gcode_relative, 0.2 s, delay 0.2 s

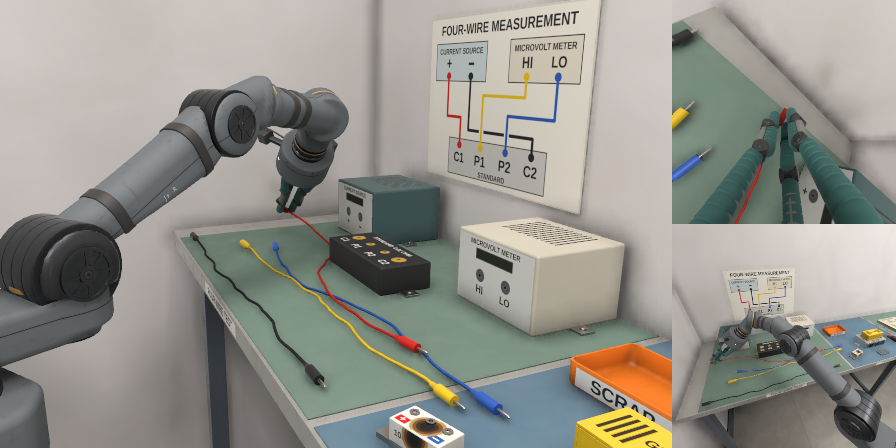R 832 117 63, 44 60 -67, 43 52 74, 14. Base. Camera -175 -633 333, 82 51 -24, 53 -85 0

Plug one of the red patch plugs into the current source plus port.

G91 G1 X-2.0 Y-6.5 Z2.4 A-2.9 B2.7 C-7.9 S0.0
